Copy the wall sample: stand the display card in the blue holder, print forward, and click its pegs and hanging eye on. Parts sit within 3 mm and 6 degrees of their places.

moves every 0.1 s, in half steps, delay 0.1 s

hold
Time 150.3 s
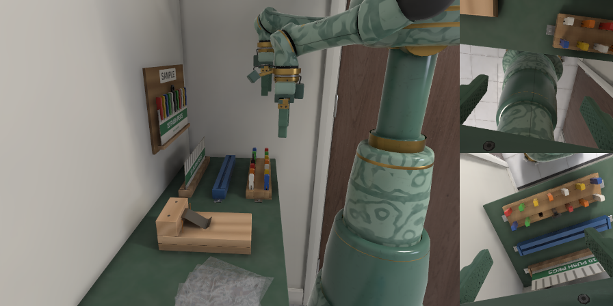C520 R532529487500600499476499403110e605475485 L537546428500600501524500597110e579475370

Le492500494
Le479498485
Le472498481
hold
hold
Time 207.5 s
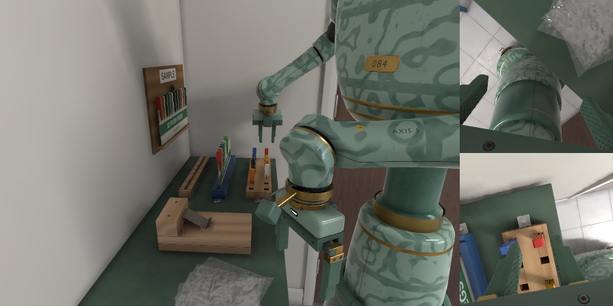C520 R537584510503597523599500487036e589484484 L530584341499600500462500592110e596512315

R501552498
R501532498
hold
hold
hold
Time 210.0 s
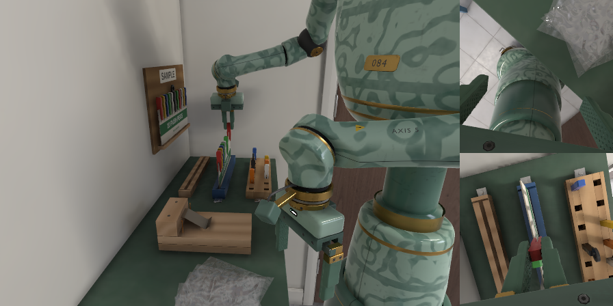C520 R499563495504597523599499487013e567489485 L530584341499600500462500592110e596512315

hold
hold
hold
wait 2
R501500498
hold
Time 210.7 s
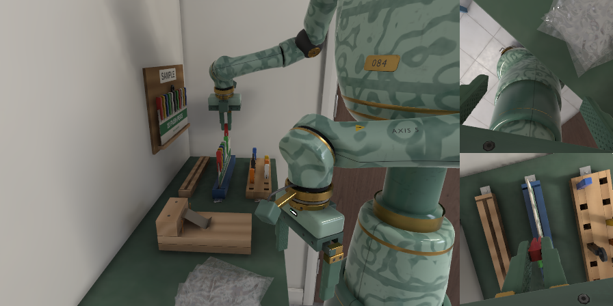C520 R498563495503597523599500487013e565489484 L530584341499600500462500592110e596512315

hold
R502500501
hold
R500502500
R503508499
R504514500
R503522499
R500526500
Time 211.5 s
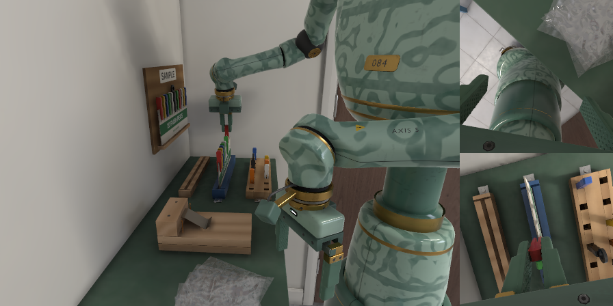C520 R498565495503597523599500487013e565490483 L530584341499600500462500592110e596512315

R500526500
R500522500
R502516501
hold
R502506501
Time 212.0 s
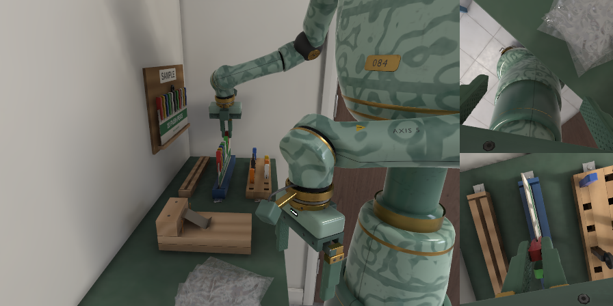C520 R498570495503597523599500487013e564491482 L530584341499600500462500592110e596512315

R502506501500500500500
hold
R502508501
R502518501
R502528501
R502528501
R502520501
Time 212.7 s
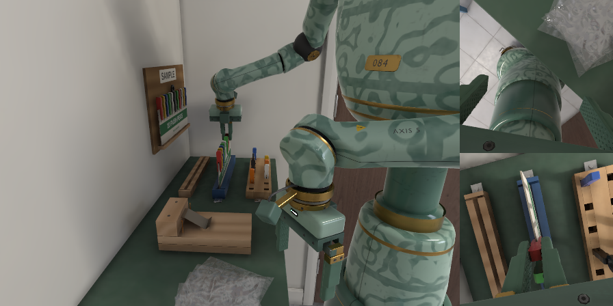C520 R498574495503597524599500487013e563492481 L530584341499600500462499592110e596512315

R503508499
R503502499
R503500499
R500500500
hold
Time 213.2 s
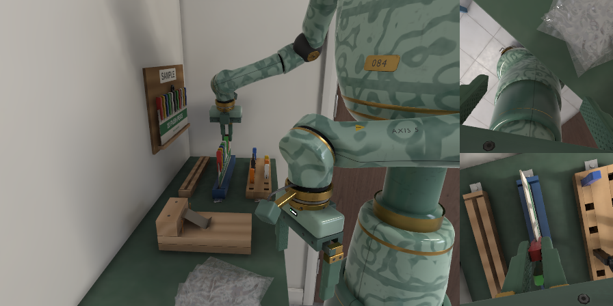C520 R498573495503597524599500487013e564492481 L530584341499600500462500592110e596512315

hold
R501500498500500500523
hold
hold
hold
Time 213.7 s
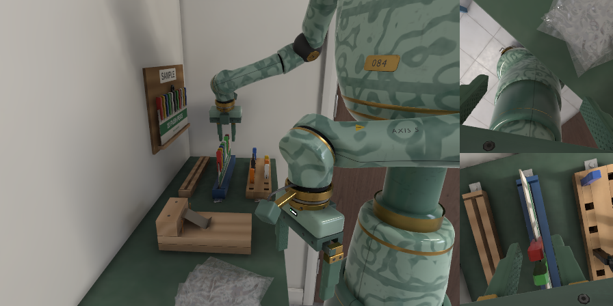C520 R498574495503597524599500487036e563492481 L530584341499600500462500592110e596512315

R502496501
R502480501
R500460500
R504434495e520484516
R516422487
R541448464
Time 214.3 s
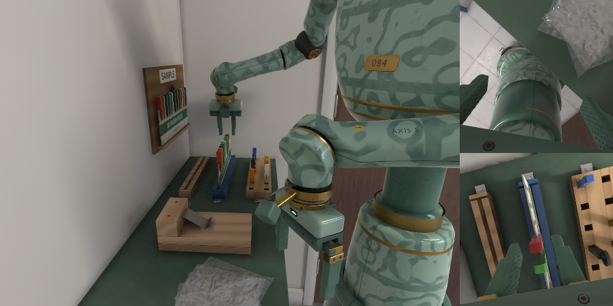C520 R498565495503597524599500487036e566490483 L530584341499600500462500592110e596512315

R565488443
R577516433
R580524432e566512474
R580526430e566512467
R578528431
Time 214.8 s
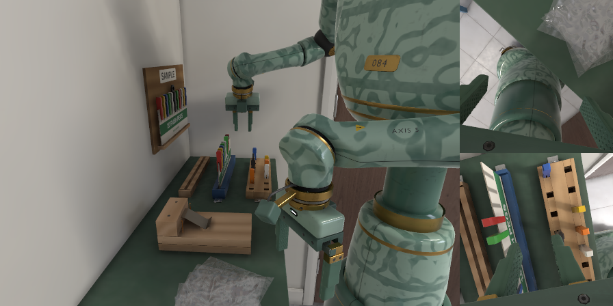C520 R514561481503597524599500487036e581489482 L530584341499600500462500592110e596512315

R569538438
R558552449
R539566466
R520576482
R507580494
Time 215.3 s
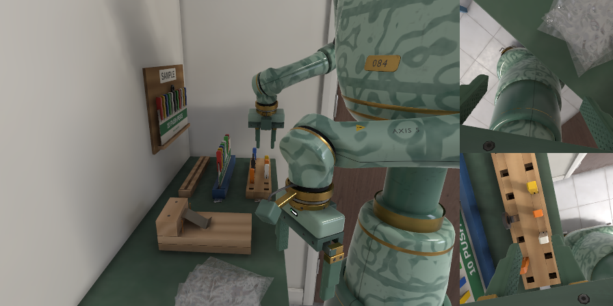C520 R531576466503597524599500487036e592493473 L530584341499600500462500592110e596512315

R501576498
R500560500
R500542500
R501520498
R501506498
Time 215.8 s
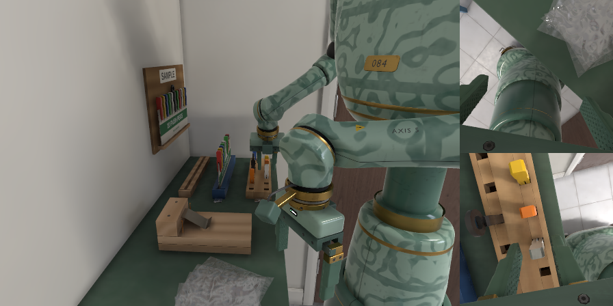C520 R532592466503597524599500487036e587497470 L530584341499600500462500592110e596512315

R502500501
hold
hold
hold
R500498500500500500464
hold
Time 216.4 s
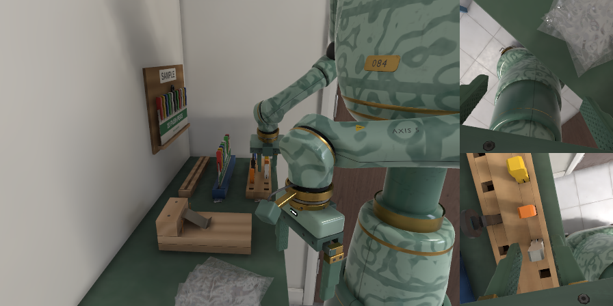C520 R532592466503597524599500487036e587497470 L530584341499600500462500592110e596512315

hold
R500500500
R500490500
R500470500
R500442500e524484509
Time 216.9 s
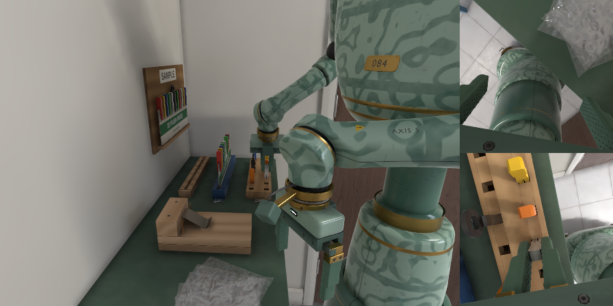C520 R532591466503597524599500487013e588496470 L530584341499600500462500592110e596512315

R501414498e532478512
R496398505
R488396519
R475410542
R460436566
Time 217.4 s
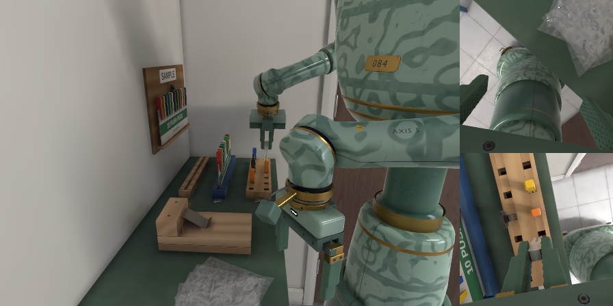C520 R530567468503597524599501487013e593489477 L530584341499600500462500592110e596512315

R449460583e464480538
R443478592e459484534
R442488591e452486531
R438492588e447490527
R435500574
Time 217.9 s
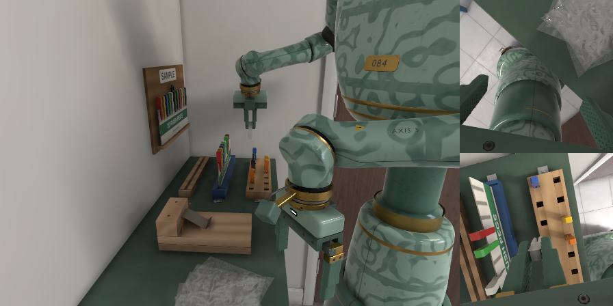C520 R516559491503597523599500487013e581484486 L530584341499600500462500592110e596512315

R427512556
R431518536
R442518516
R464512505
R485506501
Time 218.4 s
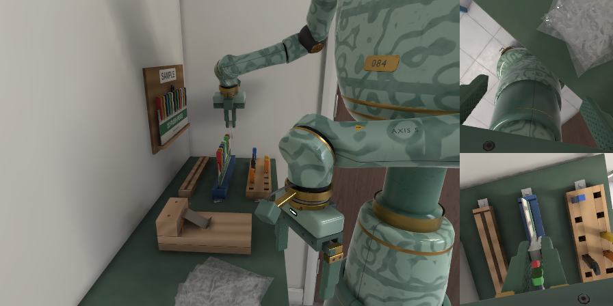C520 R500563502504597523599499487013e567486487 L529584341499600500462500592110e596512315

hold
hold
hold
R503508499
R504516500
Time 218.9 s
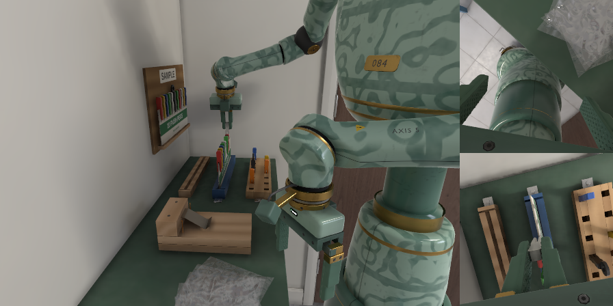C520 R498564502503597524599500487013e565487486 L530584341499600500462500592110e596512315

R503522499
R500526500
R500526500
R501522498
R503516499
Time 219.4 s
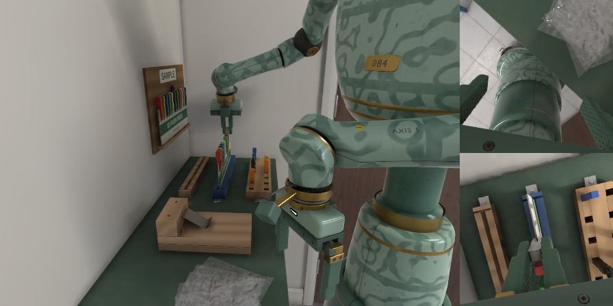C520 R499569502503597524599500487013e564489485 L530584341499600500462500592110e596512315

hold
hold
R500518500
R500528500
R502530501
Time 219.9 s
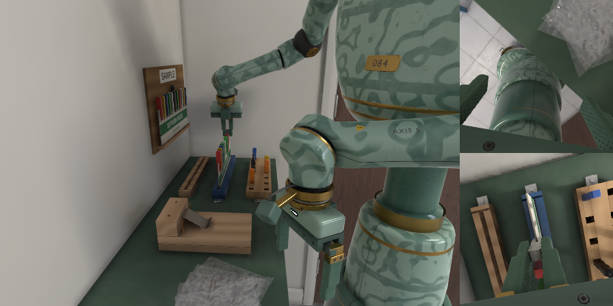C520 R499572502503597524599500487013e563490483 L530584341499600500462499592110e596512315

R502520501
R502508501
R502502501
R500500500
R500500500
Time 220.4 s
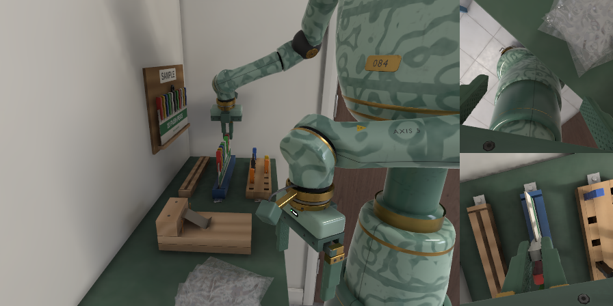C520 R499574502503597524599500487013e563490483 L530584341499600500462499592110e596512315

hold
hold
R500500500500500500523
hold
hold
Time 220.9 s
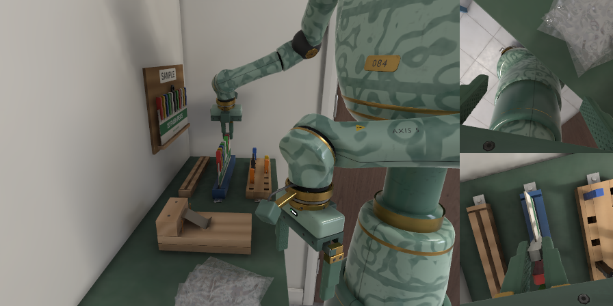C520 R499574502503597524599500487036e563490483 L530584341499600500462500592110e596512315

hold
R500488500
R500468500e512494507
R507444498
R518420492
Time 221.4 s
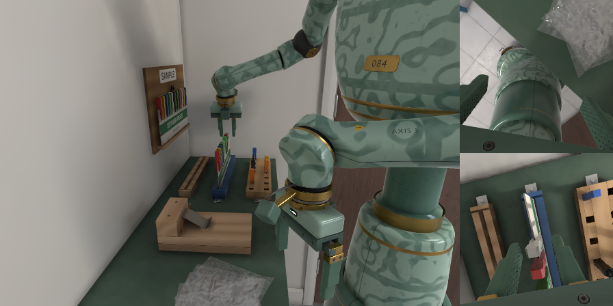C520 R499569502503597524599500487036e564490484 L530584341499600500462500592110e596512315

R541432483
R573478470
R596516462
R603530460e591500475
R600536461e585500468
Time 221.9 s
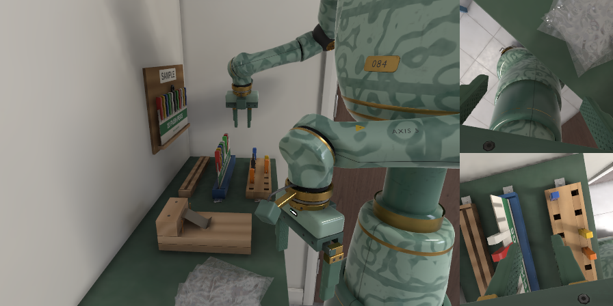C520 R515561495503597524599500487036e580484487 L530584341499600500462500592110e596512315

R591544464e572500468
R573558472e548508469
R545572483e520520471
R523584490
R508586497
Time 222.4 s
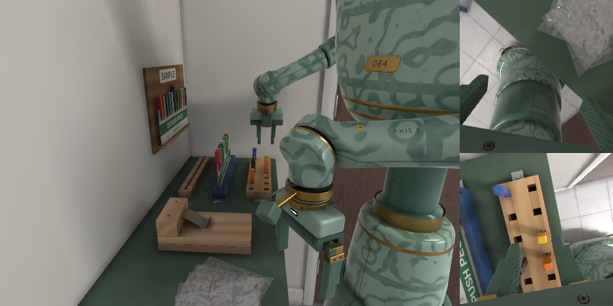C520 R534579488503597524599500487036e594488477 L530584341499600500462499592110e596512315

R500574500
R500554500
R501534498
R501514498
hold
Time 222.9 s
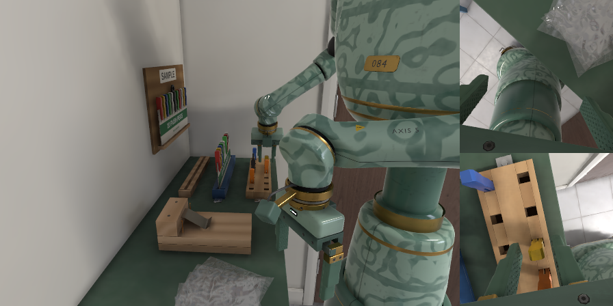C520 R534593487503597524599500487036e589494474 L530584341499600500462500592110e596512315

hold
hold
R500498500500500500464
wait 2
R500500500
R500496500
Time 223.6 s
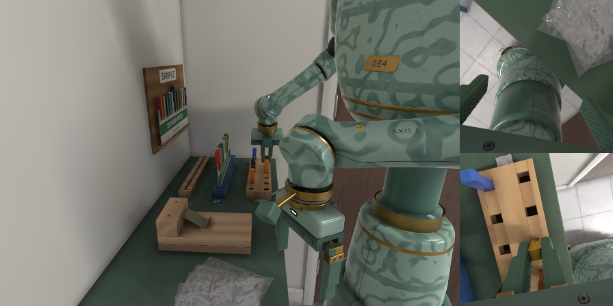C520 R534592487503597524599500487013e589493474 L530584341499600500462500592110e596512315

R500478500
R500454500
R502424501e532470517
R498402499e534462522
R488394510e521458529
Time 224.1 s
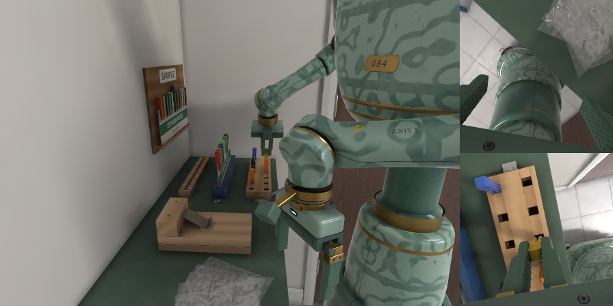C520 R534580488503597524599500487013e595487478 L530584341499600500462500592110e596512315

R472400523
R447424544
R426450559
R412472567
R411488564
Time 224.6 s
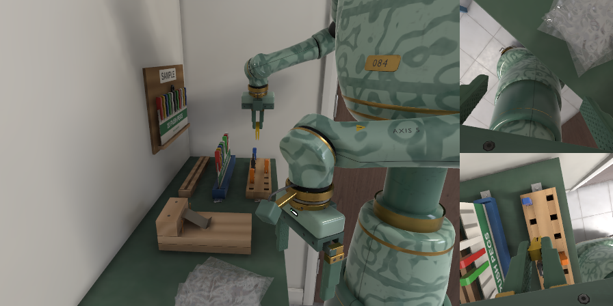C520 R524561496503597524599500487013e589481486 L530584341499600500462500592110e596512315

R410502551e415514510
R414512535
R430518520
R449518510
R473510503
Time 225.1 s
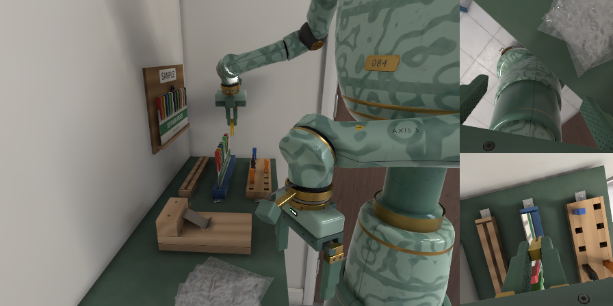C520 R500563508504597523599499487013e565484488 L530584341499600500462500592110e596512315

hold
hold
hold
R503508499
R504518500
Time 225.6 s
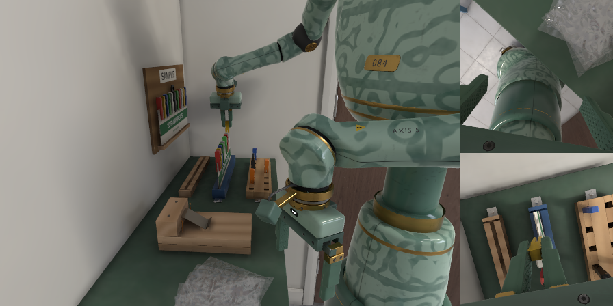C520 R498563508503597524599500487013e564485488 L530584341499600500462500592110e596512315

R506524500
R507526498
R505526498
R503524499
R503518499
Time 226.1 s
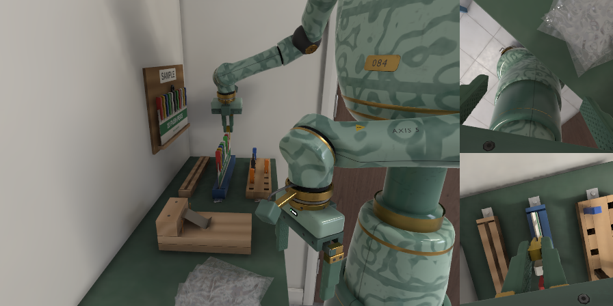C520 R499570508503597524599500487013e563487486 L530584341499600500462499592110e596512315

hold
hold
R504518501
R504530501
R504530501
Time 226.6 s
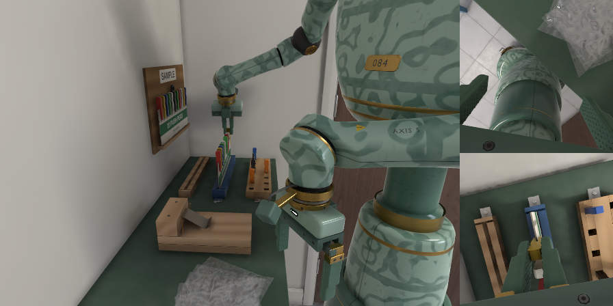C520 R500572508503597524599500487013e562488485 L530584341499600500462499592110e596512315

R502520501
R502508501
R503502499
hold
R502502501
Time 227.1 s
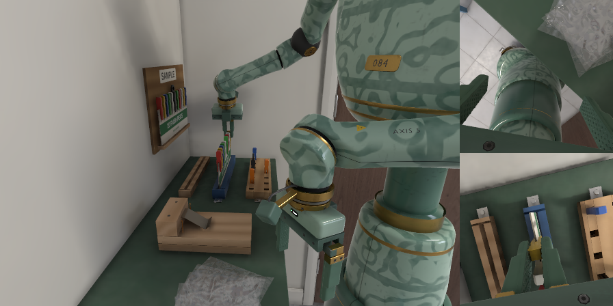C520 R500574508503597524599500487013e562488485 L530584341499600500462499592110e596512315

hold
hold
R502502501500500500523
hold
R500500500
